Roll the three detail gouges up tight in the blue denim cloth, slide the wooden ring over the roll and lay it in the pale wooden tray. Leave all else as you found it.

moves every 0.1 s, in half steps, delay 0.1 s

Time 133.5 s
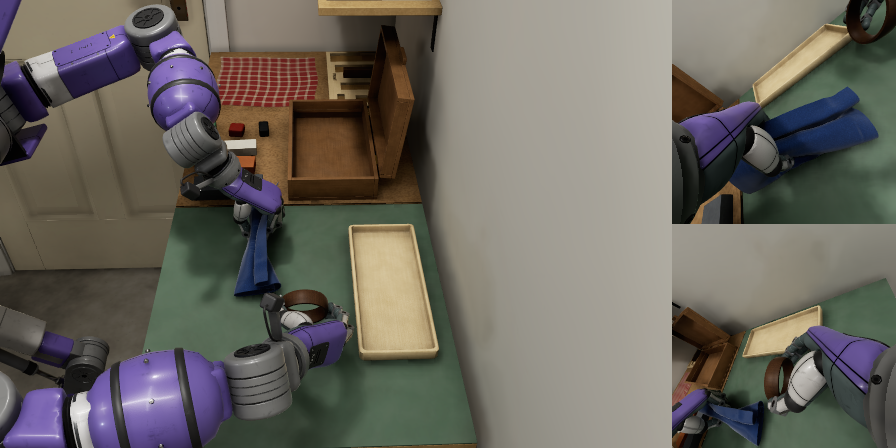C541 R492673403472538588592536514065t514509624i521588625m505590625r488584622e410647341 L470687458493600503400494495000t515465624i520450625m504451625r488442620e421626526

hold
L498508504t501486496i500509497m500501499r499497501
L497500502t500505501i501489503m499483503r499486503
L498498501t500528502i502470503m499461502r499472503
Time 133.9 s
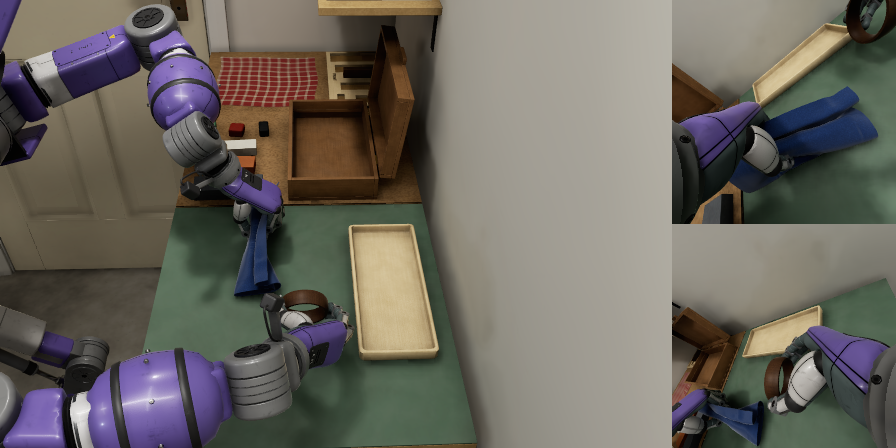C541 R492673403472538588592536514065t514509624i521588625m505590625r488584622e410647341 L469687458493600503400493495002t516465624i520449626m504448626r487438622e421626526

Lt500537501i501459501m500460501r500467500
L500498500t500533499i500465498m501473498
Lt500517498i500477496m501485497r500487498
Li500491497m500492498r500494499
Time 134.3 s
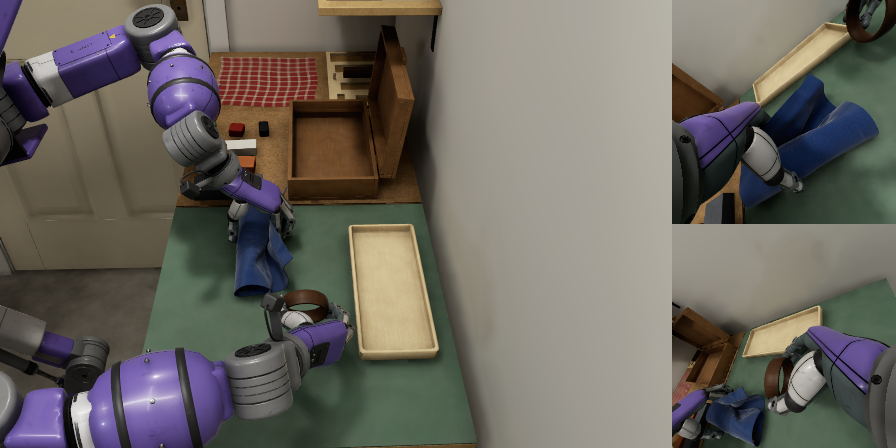C541 R492673403472538588592536514065t514509624i521588625m505590625r488584622e410647341 L469687458493600503400493495073t515500625i521413629m504410627r487407622e421626526

L500498500i500494497r500497500
hold
L502498499
L503498500
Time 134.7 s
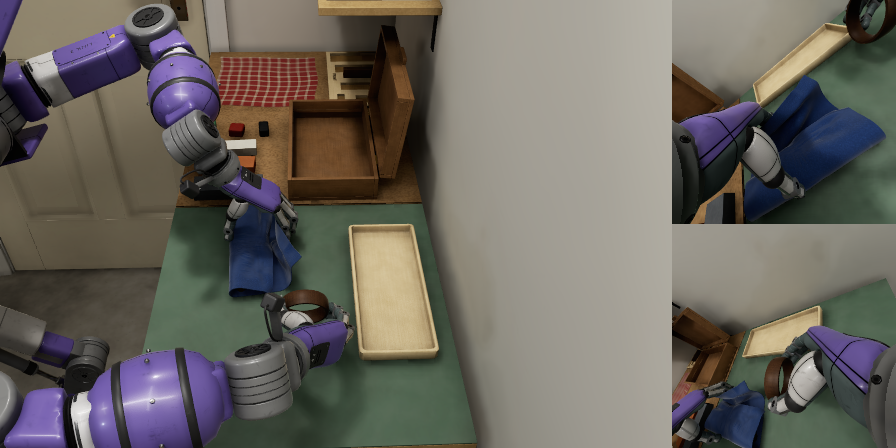C541 R492673403472538588592536514065t514509624i521588625m505590625r488584622e410647341 L469686458493600503400493495085t515503624i521404625m504404625r487403622e421626526

L500498500
hold
L500498500
Rt502515499m500496500
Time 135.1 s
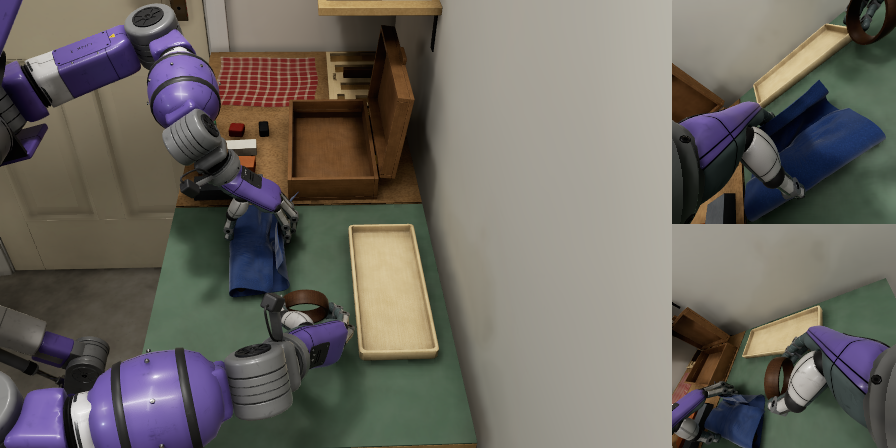C541 R492673403472538588592536514065t514509624i521588625m505590625r488584622e410647341 L469686458493600503400493495085t515503624i521404625m504404625r487403622e421626526

hold
hold
L500496500
L500486500
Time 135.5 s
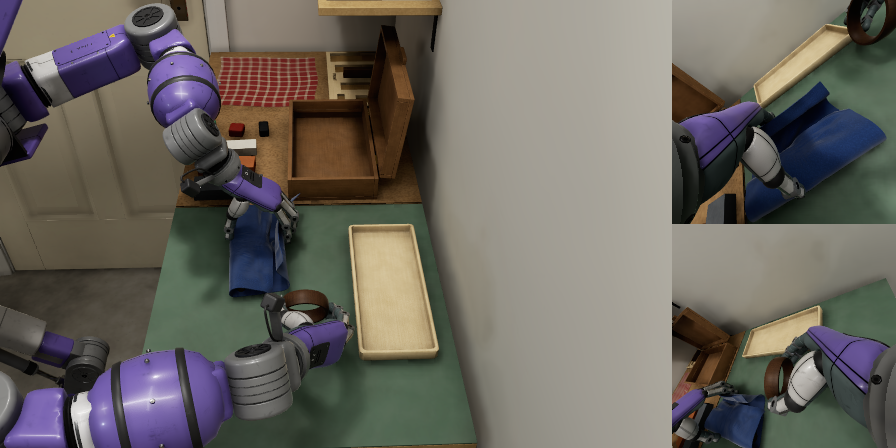C541 R492673403472538588592536514065t515509624i521588625m505590625r488584622e410647341 L470686458493600503400493495085t515503624i521404625m504404625r487403622e421626526

L500474500
L500466500e495478496
L500464500
L499470498
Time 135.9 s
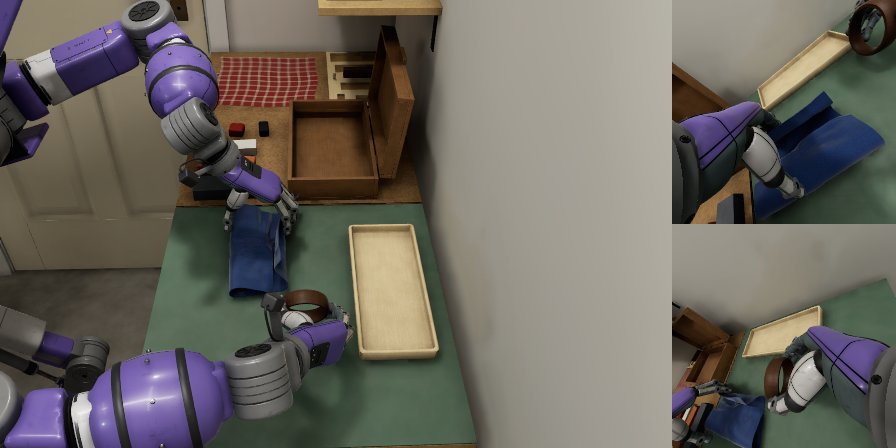C541 R492673403472538588592536514065t515509624i521588625m505590625r488584622e410647341 L470680458493600503400493495085t515503624i521404625m504404625r487403622e420623526

L500476500
L500484500
L500490500
hold
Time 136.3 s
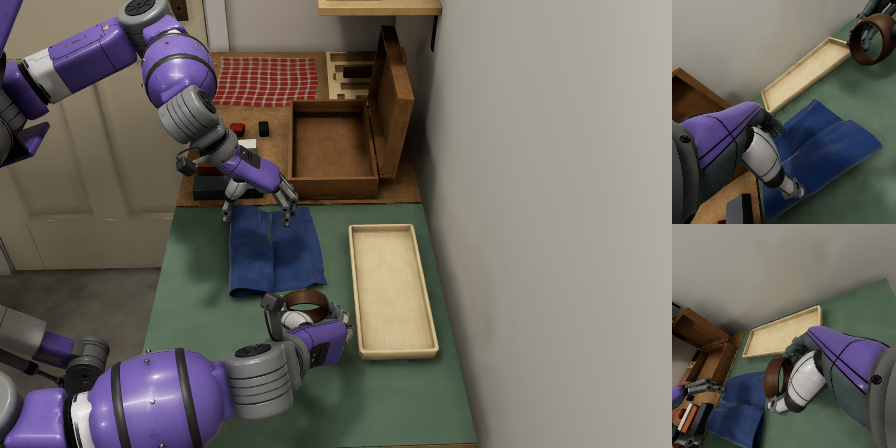C541 R492673403472538588592536514065t515509624i521588625m505590625r488584622e410647341 L469676458493600503400493495085t515503624i521404625m504404625r487403622e420621526

hold
hold
L499514486501498504500
L499530468501496509500
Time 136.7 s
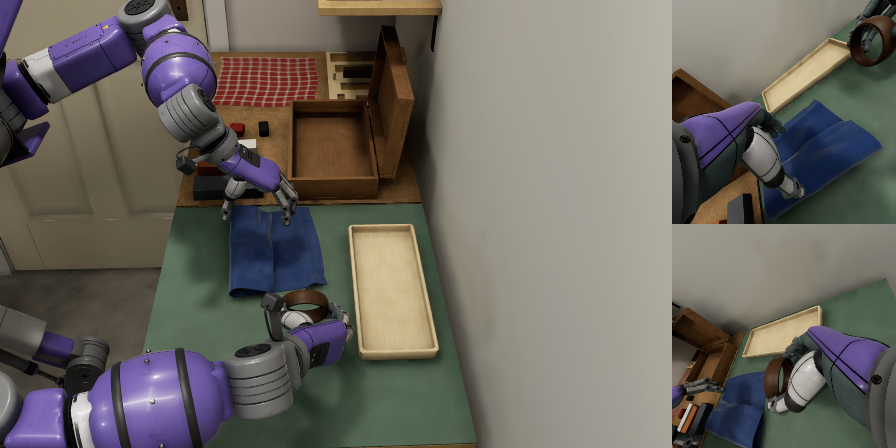C541 R492673403472538588592536514065t515509624i521588625m505590625r488584622e410647341 L470675458493600503400493495085t515503624i521404625m504404625r487403622e420621526

L498540467503494510500
L497544475503494508500
L495542486e509514486
L491538494e503508498
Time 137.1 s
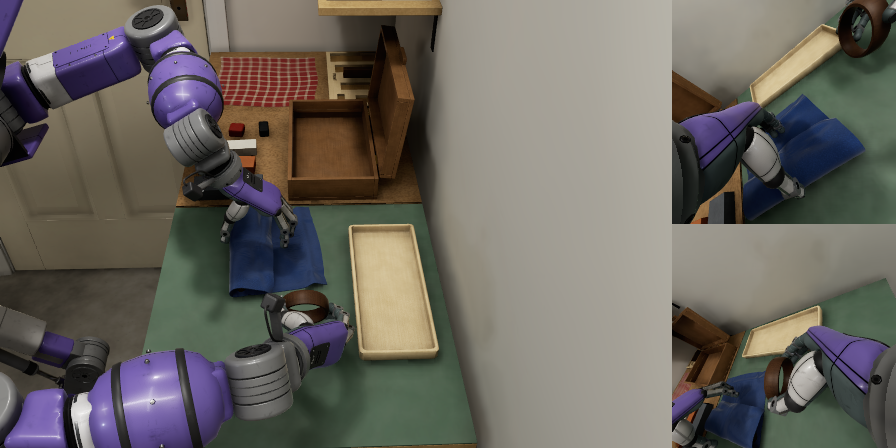C541 R492673403472538588592536514065t515509624i521588625m505590625r488584622e410647341 L469684452486599505401486491085t515503624i521404625m504404625r487403622e424624519

L484522499e499504506
L474510499
L472502498
L472498498
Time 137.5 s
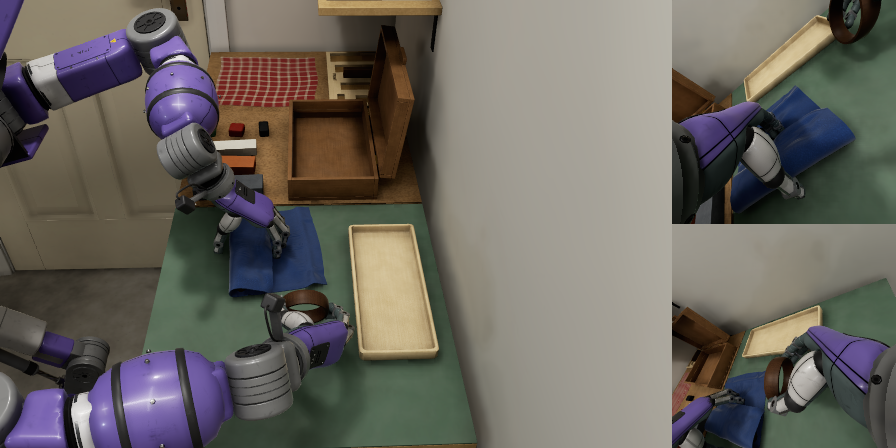C541 R492673403472538588592536514065t515509624i521588625m505590625r488584622e410648341 L465688451486599505401487491085t515503624i521404625m504404625r487403622e424625518

L470500499
L469500498
L470500497
L470500497
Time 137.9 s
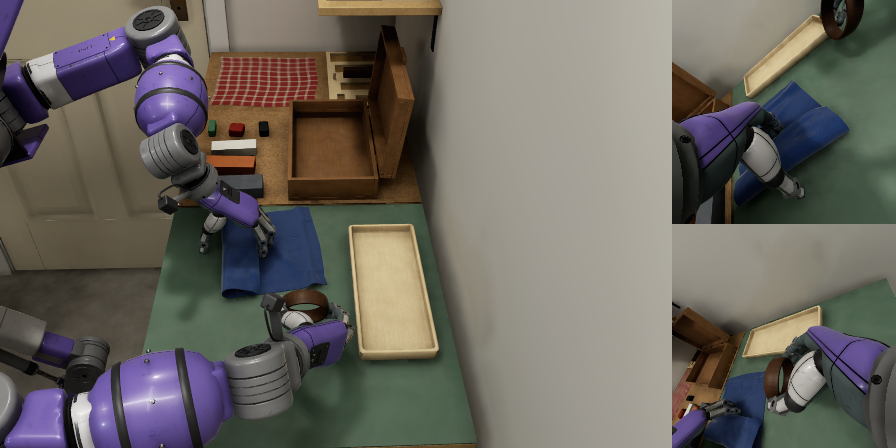C541 R492673403472538588592536514065t515509624i521588625m505590625r488584622e410648341 L458688451486599505401487491085t515503624i521403625m504403625r487403622e423625520

L472500498
L472500498
L476496498
L483488497e496484501
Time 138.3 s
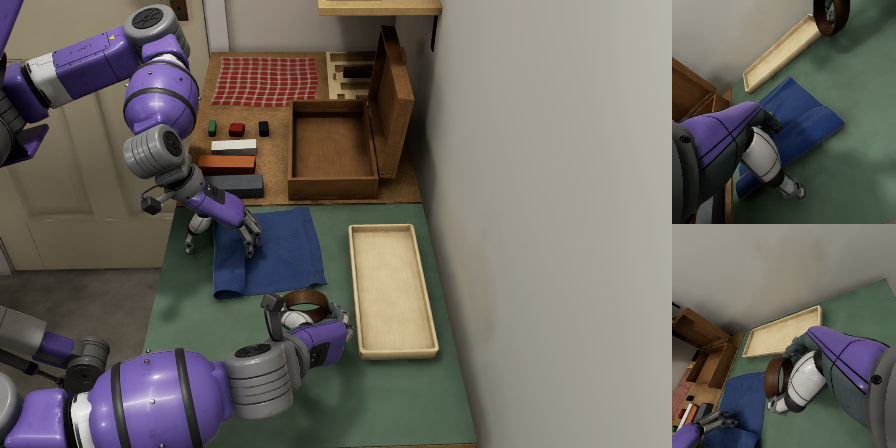C541 R492673403472538588592536514065t515509624i521588625m505590625r488584622e410648341 L453688450486599505401487491085t515503624i521403625m504403625r487403622e423624520

L504474502
L526460506
L543450511
L548448515
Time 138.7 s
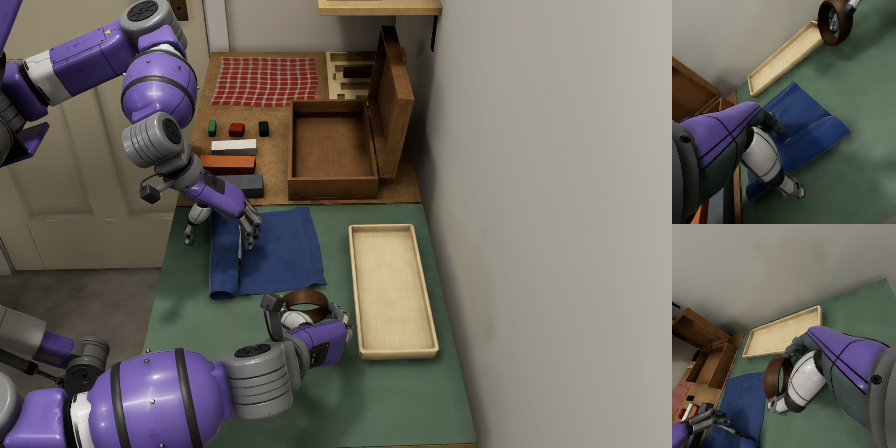C541 R492673403472538588592536514065t515509624i521588625m505590625r488584622e410647341 L455682451486599505401486491085t515503624i521403625m504403625r487403622e422621521

L545454514
L534466510
L519480506
L510490503
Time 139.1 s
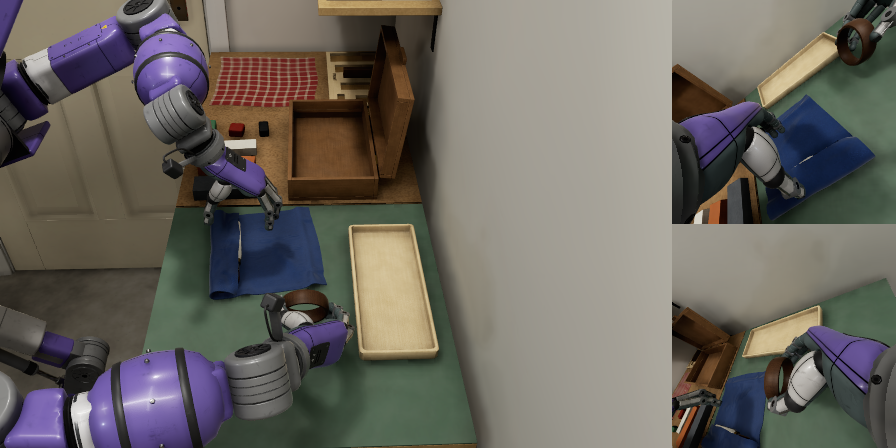C541 R492673403472538588592536514065t515509624i521588625m505590625r488584622e410647341 L463673453486599505401486491085t515503624i521403625m504403625r487403622e421619521

hold
hold
hold
R495500496489498498500 L513506515498502497500t500494500i500506500m500506500r500505500
R488500494474498494500 L533514533495506494500t500488500i500512500m500512500r500510500e491514531
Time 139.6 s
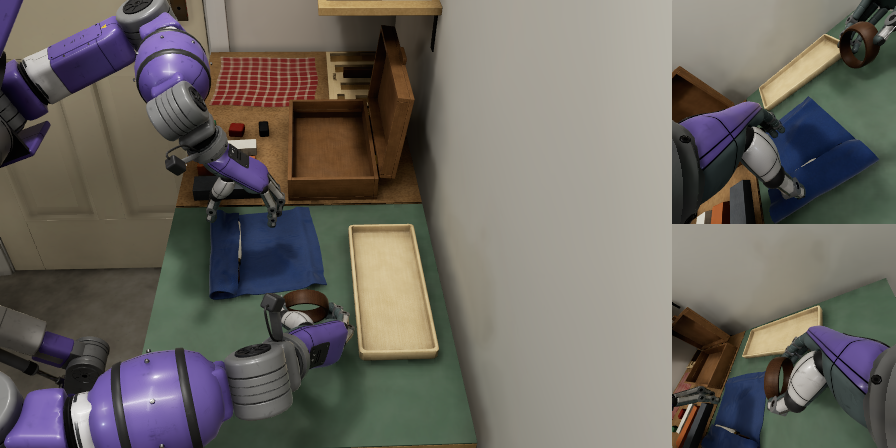C541 R492673403472538588592536513065t515509624i521588625m505590625r488584622e409647341 L464672454486599505401487491085t515503624i521403625m504403625r487403622e421619522

R481498491458496493500 L552524551494508492500t500488500i500512500m500512500r500511500e487524544
R475498489447496491500 L564528562492510489500t500488500i500512500m500512500r500511500e483530552
R473500487441496491500 L572530569491510487500t500489500i500512500m500512500r500511500
R471502487440496492500 L569530568491510487500t500489500i500512500m500512500r500512500
